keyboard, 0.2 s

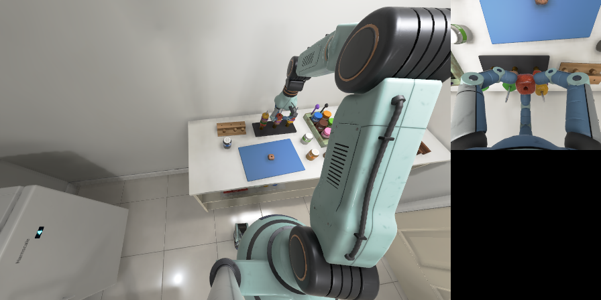R 261 568 504, 0 100 0, -93 0 38, 30, tips 0 -24 132, 19 11 132, -20 11 132. Base. Camera 731, 0 87 49, 100 0 0

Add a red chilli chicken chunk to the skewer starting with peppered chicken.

> d17 r17 w30 x15 index -1 0 0
